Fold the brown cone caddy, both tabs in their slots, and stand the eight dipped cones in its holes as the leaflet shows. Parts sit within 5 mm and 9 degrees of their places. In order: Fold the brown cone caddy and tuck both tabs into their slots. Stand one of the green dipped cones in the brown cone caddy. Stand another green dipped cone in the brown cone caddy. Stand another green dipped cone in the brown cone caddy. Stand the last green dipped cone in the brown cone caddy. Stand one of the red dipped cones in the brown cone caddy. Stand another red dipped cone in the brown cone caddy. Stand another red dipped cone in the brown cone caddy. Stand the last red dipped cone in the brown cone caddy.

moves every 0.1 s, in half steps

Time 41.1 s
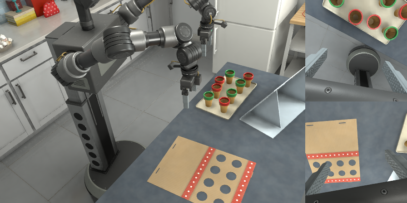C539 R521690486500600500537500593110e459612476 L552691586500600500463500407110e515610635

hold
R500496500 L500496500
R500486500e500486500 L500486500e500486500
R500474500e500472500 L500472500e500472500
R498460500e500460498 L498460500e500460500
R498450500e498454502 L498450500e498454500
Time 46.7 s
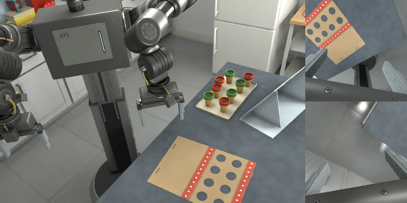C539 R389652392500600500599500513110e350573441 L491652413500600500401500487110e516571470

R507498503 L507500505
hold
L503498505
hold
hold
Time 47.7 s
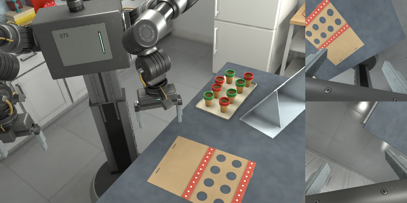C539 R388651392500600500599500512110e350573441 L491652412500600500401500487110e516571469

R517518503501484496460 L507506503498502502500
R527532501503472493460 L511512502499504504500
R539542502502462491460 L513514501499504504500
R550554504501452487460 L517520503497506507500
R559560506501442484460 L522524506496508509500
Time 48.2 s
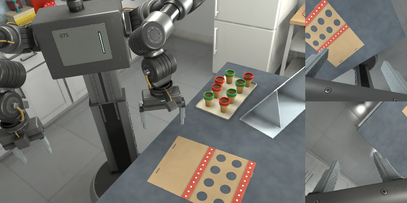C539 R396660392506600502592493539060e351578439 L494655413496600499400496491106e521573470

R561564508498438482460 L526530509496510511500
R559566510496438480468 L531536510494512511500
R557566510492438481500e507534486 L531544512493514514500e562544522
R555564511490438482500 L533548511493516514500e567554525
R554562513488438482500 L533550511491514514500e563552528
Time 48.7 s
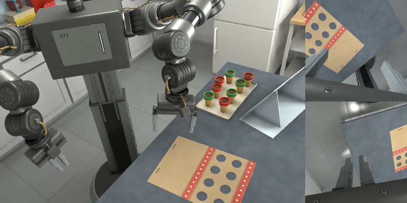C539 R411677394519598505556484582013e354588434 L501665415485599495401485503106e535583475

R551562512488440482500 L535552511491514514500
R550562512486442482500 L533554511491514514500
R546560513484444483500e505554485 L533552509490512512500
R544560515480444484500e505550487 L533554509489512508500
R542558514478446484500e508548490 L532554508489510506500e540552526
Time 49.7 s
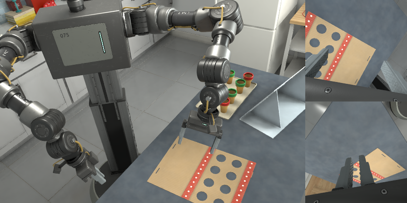C539 R435708402539592502459515590013e361612429 L519693419470594485407474526106e554605487

R537554523470450492500e518546498 L542552505495508495500e512536510
R540550524470450494500e518548500 L542550505497508495500e512538508
R540550526468450494500e521544502 L542552507499506494500
R543550528466450495500e528540504 L544552507498506492500
R539548529467450497500e526544505 L544552507500508490500
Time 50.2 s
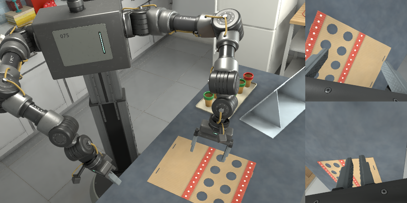C539 R444720407543590497429536561013e366623430 L529705420473595484408479532106e556614488

R539546531465450499500e528540508 L544550507500508490500e499528494
R538546535463452500500e524546509 L543552509502508489500e501538496
R543540538463452500500e523548512 L543550509502508489500e497528495
R541540540464452502500e521552512 L544554513504508489500e493526487
R542534542462450504500e528544515 L544552513506508489500e489530488
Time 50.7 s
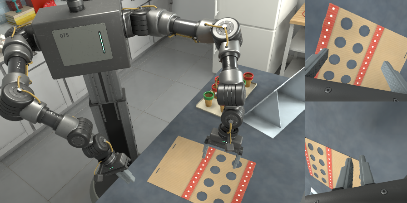C539 R456732417547587488412548506013e373635432 L542720423481597488409487539106e555621486

R540532545460452504500e530542516 L542550514506510489500e489534488
R541530549460452504500e530540518 L540550516506510489500
R542528553460452506500e527546521 L540550516507510486500
R541524557459452509500e525550523 L536546517508508488500
R541520559459452509500e524554526 L530542516508508490500e487534488
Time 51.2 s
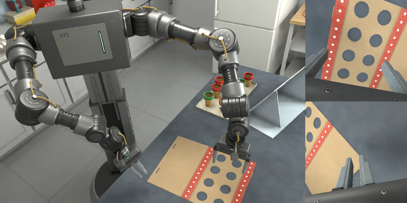C539 R467740429549584478419535453013e380646437 L552733426490599495412494546106e552628481

R540516563459452509500e522552526 L526538517506508491500
R538512564459456509500e524548528 L521532514507506492500
R533510560461460510500e522542528 L517524511505504495500
R527506552467466509500e518538525 L510518510503504495500
R518502539477474507500e512526518 L508512509503504495500
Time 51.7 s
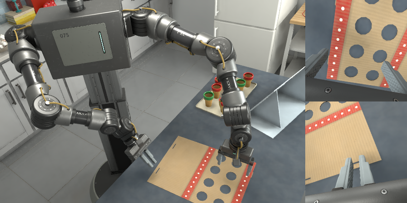C539 R476743444552580469442507419013e386658444 L558741429496600500414496551106e549634479

R512502526485484505500e509516512 L506510507
R505500513492492502500
R501500504
hold
L500500500
hold
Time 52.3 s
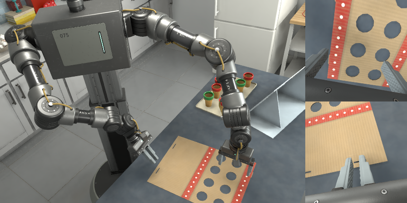C539 R478743448553579468448500415013e387660446 L559742430497600501414497551106e549635479

R504506499 L502506500
R511518496500498500500e501524512 L508516498
R519534494e503538522 L516532497
R523550491500498500500e507550533 L523546495
R521556494e510550537 L523556495500498498500e463564481
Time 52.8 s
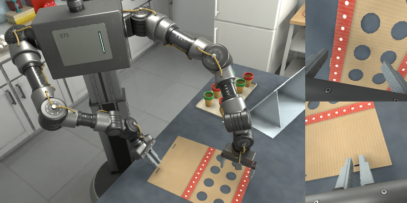C539 R481750446553579469449500414013e388667450 L562748430497600501414496551106e545641476

R509548496 L518556498
R502534498 L508548500
R500526500e499520515 L502530500500500500500
R498522500e497524515 L500516498
R498528500e495526517
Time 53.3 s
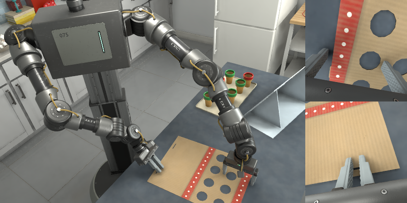C539 R483757446554578468449500414013e389673455 L563758430497600502414497551106e537653473

R498532500e499522515 L504504497
hold
hold
hold
hold
hold
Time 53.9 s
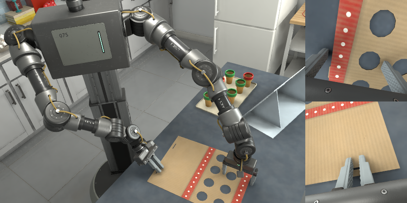C539 R483757446555577467449500414013e388675455 L563758430497600501414497551106e537653473

hold
L507506494
L507508494
hold
L503506495
hold
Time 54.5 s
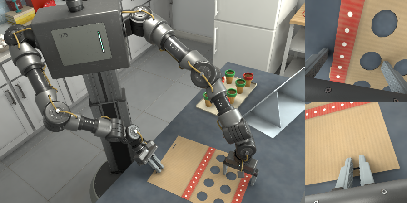C539 R483757446555577467449500414013e388675455 L564758429498600501414497550106e536654473

hold
L500506498
L494504501
L489504504
L491504506
L495504503
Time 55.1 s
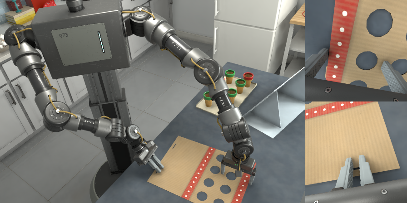C539 R483757446555577467449500414013e388675455 L562758430498600501414498551106e539652474

hold
hold
hold
L498504500
hold
L498506500
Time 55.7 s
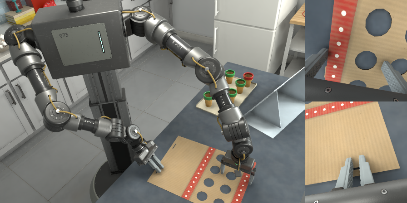C539 R483757446555577467449500414013e388674455 L562758430498600501414498551107e540651475

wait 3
L496506501
hold
L494504501
hold
hold
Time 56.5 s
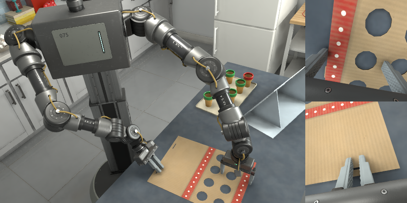C539 R483757446555577468449500414013e388674455 L562758431498600501414498551107e541651475

L496506501
hold
hold
L498506500
L500506498
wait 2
L498498500500500500500
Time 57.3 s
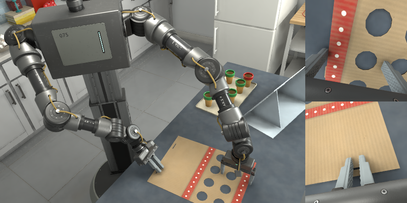C539 R483757446555577468449500414013e388674455 L562758431498600501414498550107e540652475

L498490500499500496500
L496478501497500495500
L496470501494500491500
L492466502494500491500
L491464504494500489500
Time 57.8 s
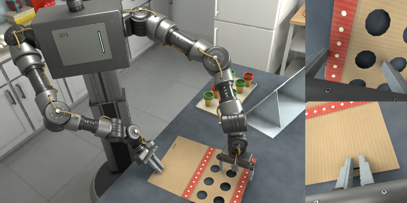C539 R483757446555577468449500414013e388674455 L561752431505600497414506550107e548644480

L491466504494500489500
R498532500 L489466504494502491500
L487466505494502491500
L485468507496500491500
L481470508496500489500e513472514
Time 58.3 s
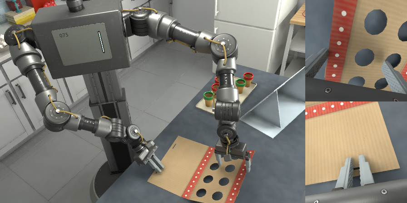C539 R483757446555577467449500414013e388674455 L559741432517598490415520549107e555636487

L481472508494500489500
L478474511494500491500
L478476511494502493500
L483480508496502493500
L493486504497500495500
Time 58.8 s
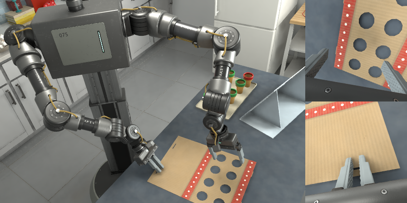C539 R483757446555577467449500414013e388674455 L553733436527595484418531548106e557631490

L504502497500500500500
L514518491503500505500
L525536484509500512500
L532550479512500518500
L538562476513500522500
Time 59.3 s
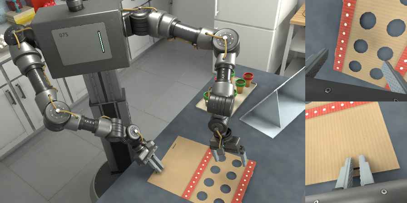C539 R483757446555577467449500414013e388674455 L556737434523597487417526549106e556634488

L536566476513500524500
L533562481516500525500
L527552484516500525500
L520538488510500520500
L512522491507500513500
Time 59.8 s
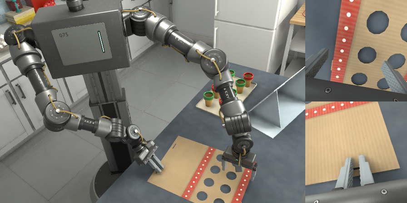C539 R483757446555577468449500414013e388674455 L563751430500600500414500551106e544646476

L509512494
hold
hold
hold
L503514495
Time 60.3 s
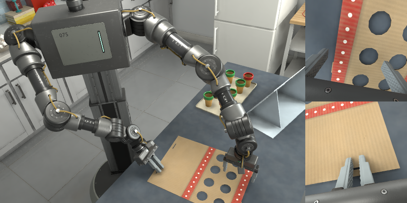C539 R483757446555577467449500414013e388674455 L564752429498600502414497551106e540649474

L504524497
L502530498
L504528497
L498524500
L495516503
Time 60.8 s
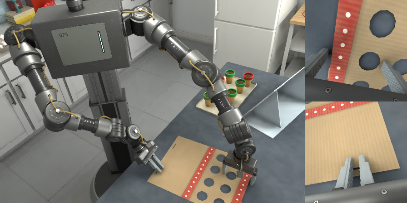C539 R483757446555577467449500414013e388674455 L563758430498600502414497551106e537654473

L491510504
L493506504498498498500
hold
hold
L498506498502500502500
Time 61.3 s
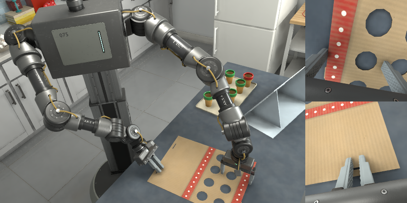C539 R483757446555577467449500414013e388674455 L562758431499600500414499550107e541652476

hold
hold
hold
L498502498500500500500
L498498498500500498500
L498492500500500498500
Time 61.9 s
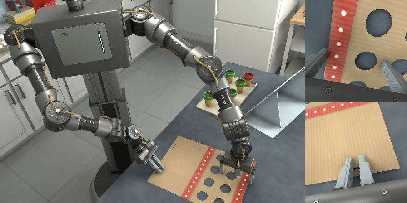C539 R483757446555577467449500414013e388674455 L562758431500600500414500550107e541651476

L498486500497500496500
L498482500497500495500
L496478501497500495500e528466519
L494474501496500493500
L494474501496500493500
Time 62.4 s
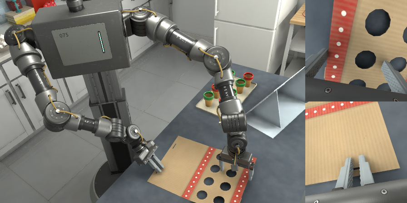C539 R483757446555577467449500414013e388675455 L561751431507600496414508550107e548644481

L492474502496500493500
L493476504496500493500
L491478504496500493500
L491478504496502493500
L489478504494502493500
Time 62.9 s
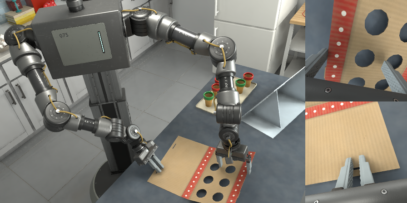C539 R483757446555577467449500414013e388675455 L560744432516598491415518550107e553638486

L487478505495500495500
L487480505497500495500
L485482507497500495500
L485482507496500493500
L483482508496502493500
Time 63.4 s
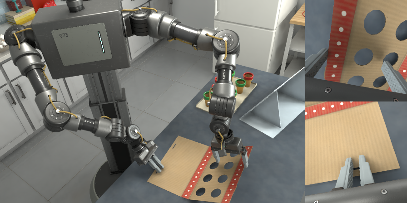C539 R483757446555577467449500414013e388675455 L557737434524596486417528548107e557634490

L481482508497502495500
L481484508497500495500
L481486508499500494500
L481488508499500494500
L483492508497502495500e500490498
